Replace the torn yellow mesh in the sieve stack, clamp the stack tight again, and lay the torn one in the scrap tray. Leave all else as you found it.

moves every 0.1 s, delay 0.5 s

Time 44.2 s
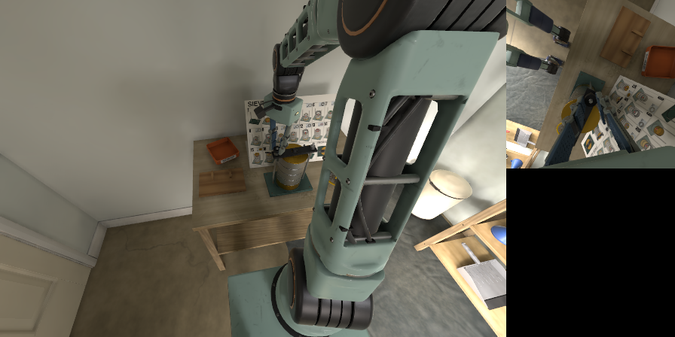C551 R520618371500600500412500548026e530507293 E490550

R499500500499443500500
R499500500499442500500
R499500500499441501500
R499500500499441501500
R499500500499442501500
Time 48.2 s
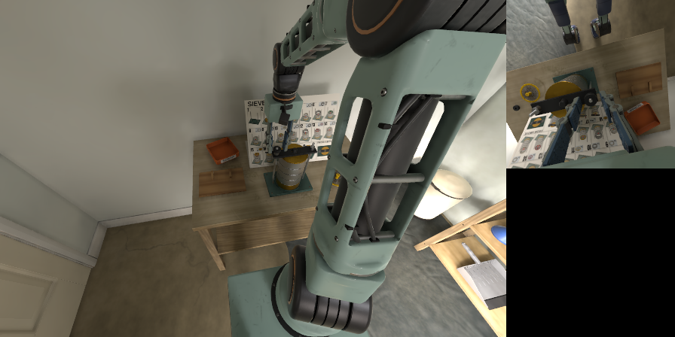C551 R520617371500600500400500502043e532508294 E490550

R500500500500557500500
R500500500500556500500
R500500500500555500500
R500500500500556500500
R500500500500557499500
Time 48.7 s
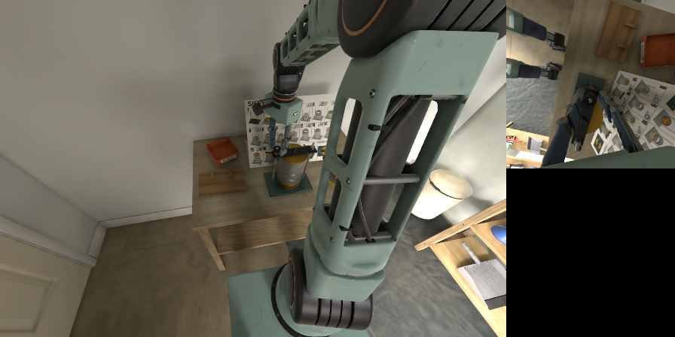C551 R520617371500600500452500588043e529507294 E490550

R500500500500552499474
R500500500500532500500
R500500500500511500500
hold
hold
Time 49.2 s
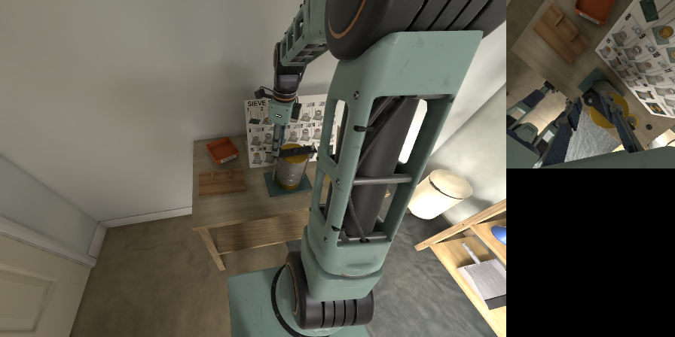C551 R520617371500600500553500585043e526507293 E490550

hold
R500500500500496500500
R500500500500476500500
R500500500500455500500
R500500500500446500500
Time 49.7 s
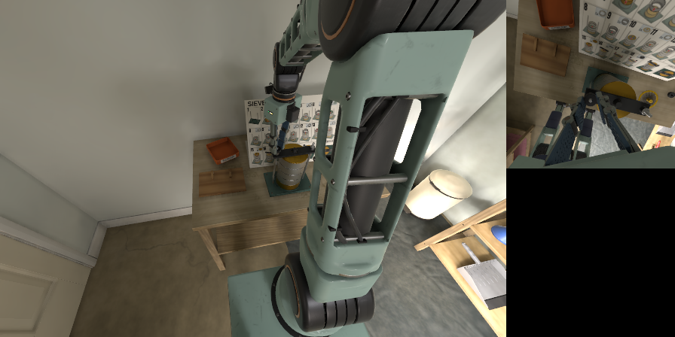C551 R520617371500600500575500566026e525507293 E490550

R500500500500444501500
R500500500500443501500
R500500500500444500500e509500500
R500500500500443500500
R500500500500444500500
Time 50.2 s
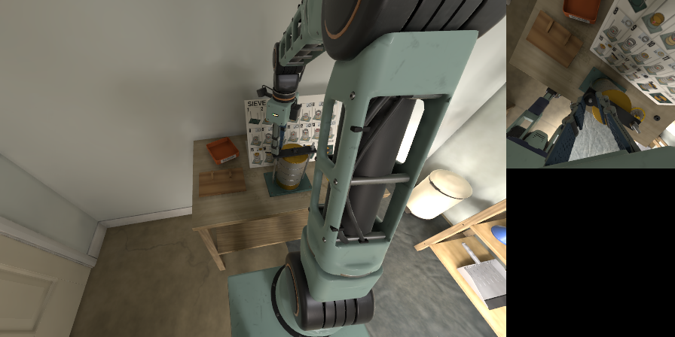C551 R520617371500600500529500596026e526507293 E490550

R500500500500443500500
R500500500499444500500
R500500500499444500500
R500500500499444500500
R500500500500444501500
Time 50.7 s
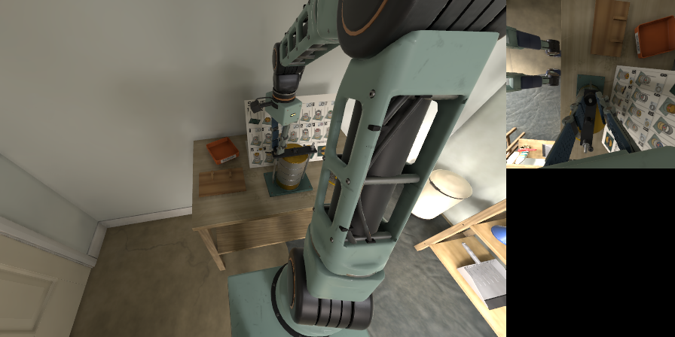C551 R520617371500600500431500572026e530507293 E490550

R500500500500444501500
R500500500500443500500
R500500500499443500500
R500500500499444500500
R500500500500444500500
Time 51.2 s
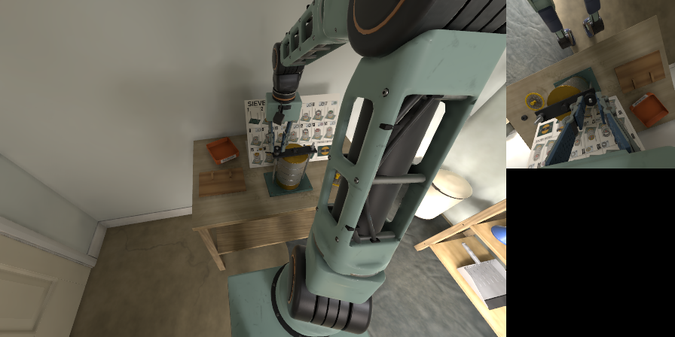C551 R520617371500600500403500476026e533508294 E490550

R500500500500445500500
R500500500499443500500e511502503
R500500500499443500500
R500500500499444501500
R500500500500444500500
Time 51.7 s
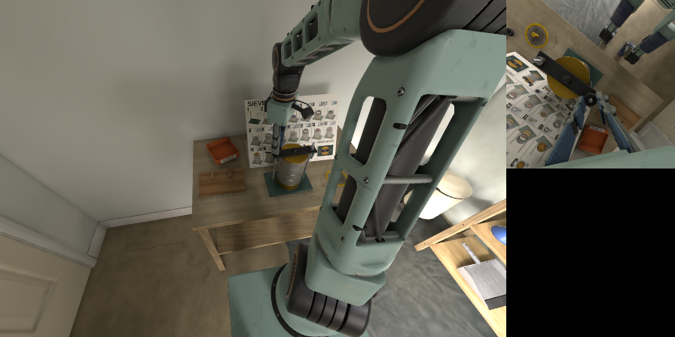C551 R520617371500600500473500404026e536508294 E490550

R500500500500444500500
R500500500500443500500
R500500500500448500500
R500500500500467500500
R500500500500488500500
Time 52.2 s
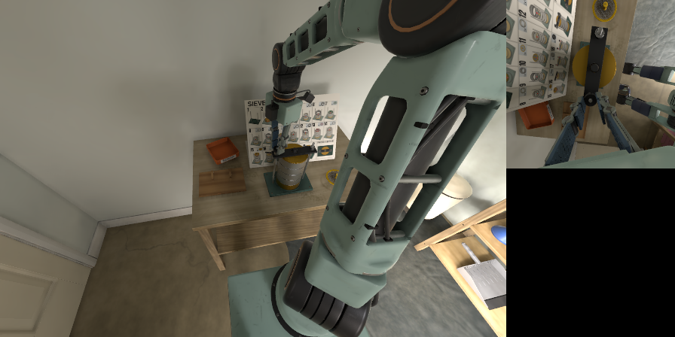C551 R520617371500600500571500429026e541509295 E490550

hold
hold
R500500500500501500517
hold
R500500500500500500500
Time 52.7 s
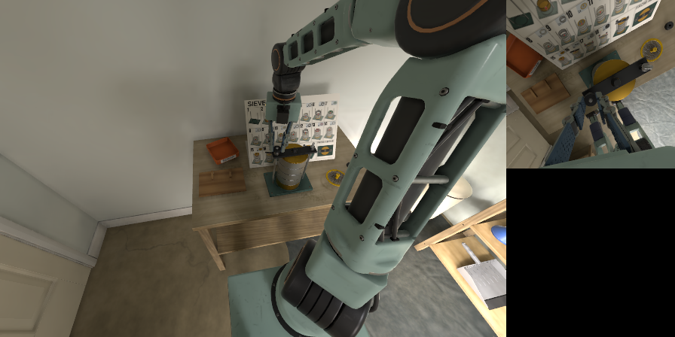C551 R520617371500600500600500494026e544509295 E490550

hold
hold
hold
R500500500500504500500
R500500500500524500500
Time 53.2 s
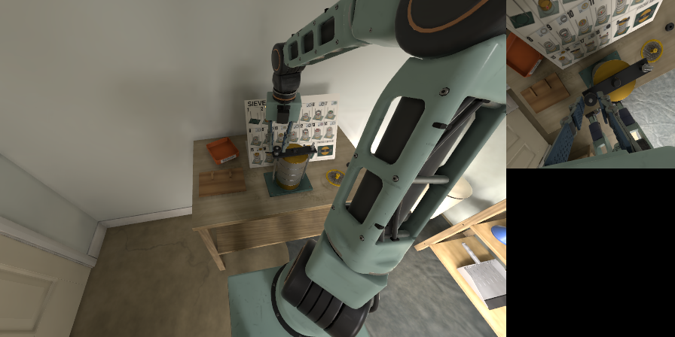C551 R520617371500600500600500494043e544509295 E490550

R500500500500544500500
R500500500500554500500
R500500500500556500500
R500500500500557500500
R500500500500556500500
R500500500500556500500
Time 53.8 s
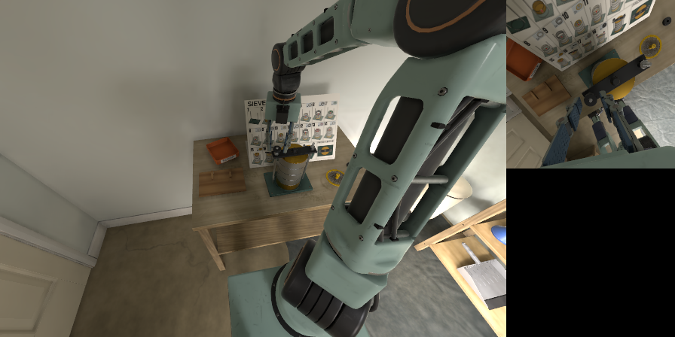C551 R520617371500600500595500470043e542509295 E490550

R500500500500557500500
R500500500500556499500
R500500500500555499500
R500499500500555500500
R501500500500556500500
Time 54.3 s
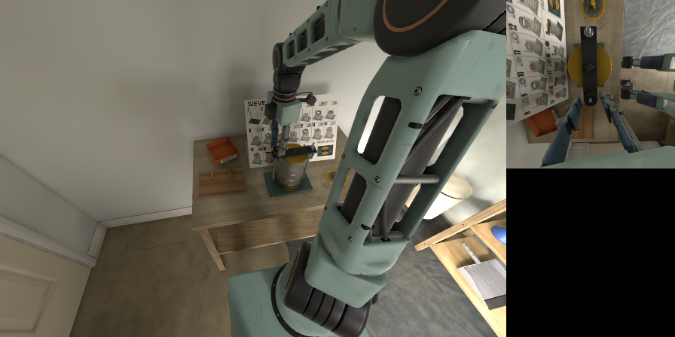C551 R520617371500600500521500402043e537508294 E490550

R500500500500557500500
R500500500500556500500
R500500500500556500500e498500500
R500500500500556500500
R501500500500557500500
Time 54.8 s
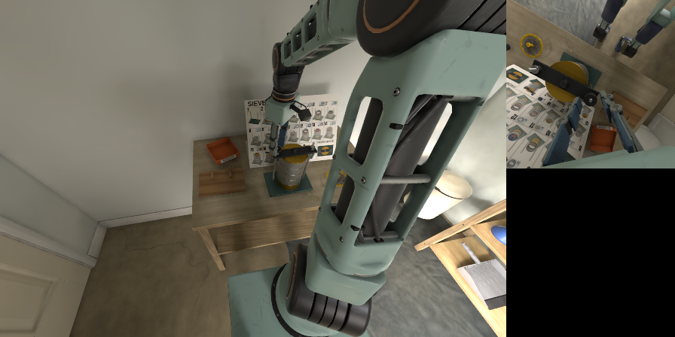C551 R520617371500600500419500442043e533508294 E490550

R500500500500556500500
R500500500500555499500
R500500500500557499500
R500500500500556500500
R500500500501556500500
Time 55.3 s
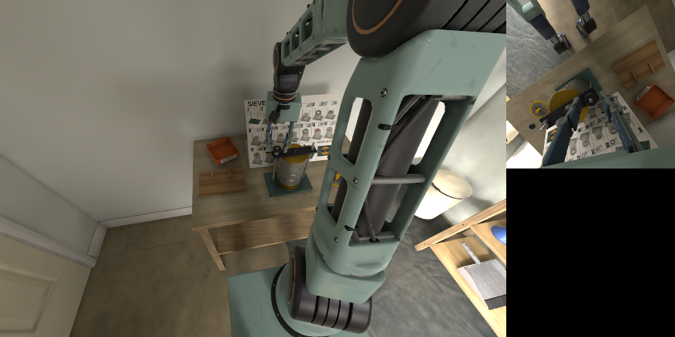C551 R520617371500600500406500533043e531507293 E490550

R500500500501556500500
R500500499500557500500
R500500500500556500500
R500500500500552500474
R500500500500533500500
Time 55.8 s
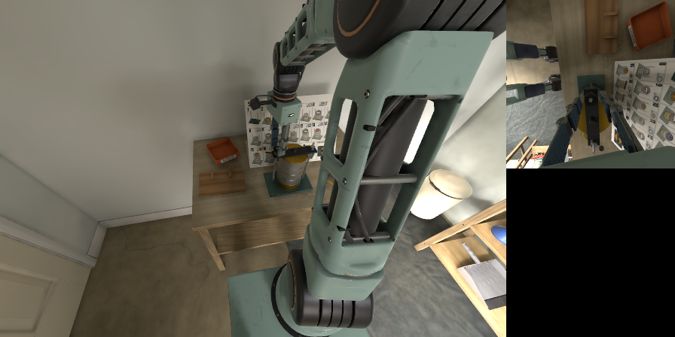C551 R520617371500600500482500598043e528507293 E490550

hold
R500500500500502499500
hold
hold
R500500500500495500500
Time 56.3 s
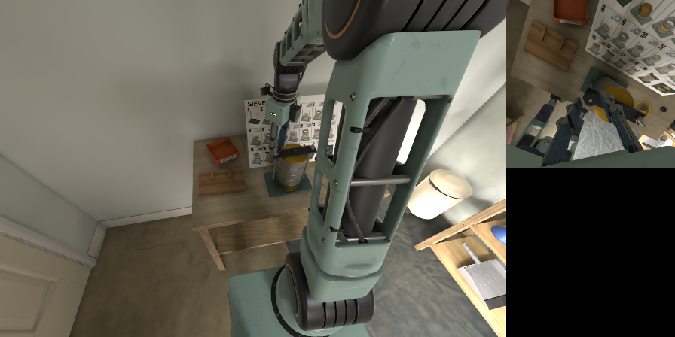C551 R520617371500600500572500569040e525507293 E490550

R500500500500476500500
R500500500500455501500
R500500500500445501500
R500500500500445500500
R500500500500444500500e508500501
